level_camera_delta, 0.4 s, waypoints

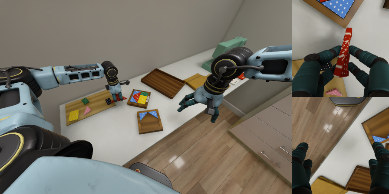R 214 353 220, 0 100 0, -92 0 38, 112, tips 19 -66 131, 19 66 131, -19 66 131, -19 -66 131. L -185 504 419, -1 100 0, 31 1 -95, 6, tips 19 20 130, 19 -2 129, -19 -1 129, -19 20 130. Base. Camera 598, 0 76 64, 100 0 0

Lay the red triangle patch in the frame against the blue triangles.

R500500500500500500500 L641499422499512499494t500492497i500510495m500511494r500486496 B500500500
